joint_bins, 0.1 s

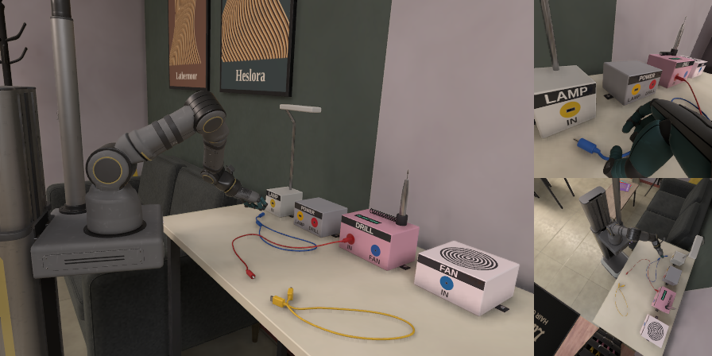R joints 6 54 51 114 56 -62 -4, 498 256 44, 39 45 -81, 76 -65 1, 13, tips 14 21 91, 14 57 91, 5 37 62. Torso joints 538. Base. Camera 173 -970 460, 27 93 -23, 96 -27 4

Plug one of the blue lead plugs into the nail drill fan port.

123 132 127 121 130 126 126 42 128 128 128 128 128 128 128 128 128 128 128 128 128
